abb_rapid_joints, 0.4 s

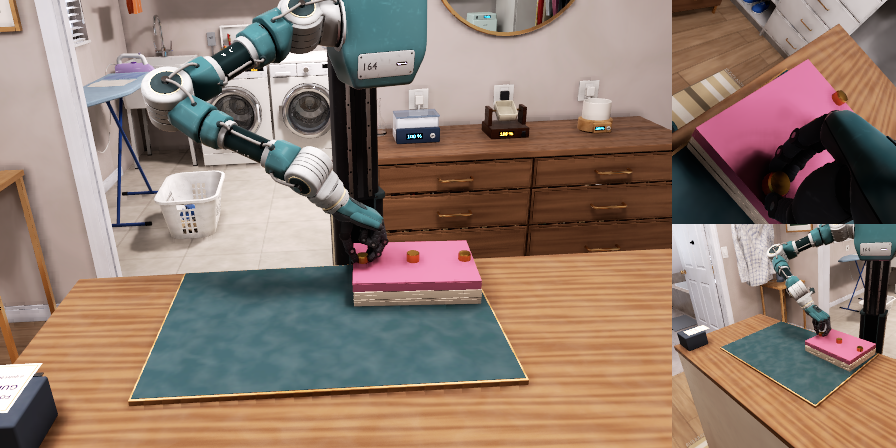R joints 47 64 -82 112 92 -44 -55, 365 -134 961, -1 0 -100, 1 100 0, 16, tips 14 31 124, 24 62 125, 7 61 125, -10 43 56, -22 42 50. Torso joints 884. Base. Camera 1405 -462 1495, -89 24 -39, 27 96 -4
MoveAbsJ [47.4,63.5,-82.0,112.1,91.8,-43.7,-54.7], vmax, fine, tool0;
g_MoveTo 15.9;
Set_thumb [14.1,30.5,124.0];
Set_index [23.6,61.9,125.3];
Set_middle [6.6,61.1,125.0];
Set_ring [-10.0,43.1,55.7];
Set_little [-21.9,41.7,50.5];
Set_torso [884.4];
Set_base [0.0,0.0,0.0];

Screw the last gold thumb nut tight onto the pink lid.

MoveAbsJ [27.4,66.7,-66.8,123.3,47.2,-37.0,5.9], vmax, fine, tool0;
g_MoveTo 1.0;
Set_thumb [17.9,49.2,118.1];
Set_index [21.8,51.9,122.3];
Set_middle [6.1,53.1,121.7];
Set_ring [-10.2,43.3,55.6];
Set_little [-21.4,41.3,51.1];
Set_base [-0.1,0.0,0.0];
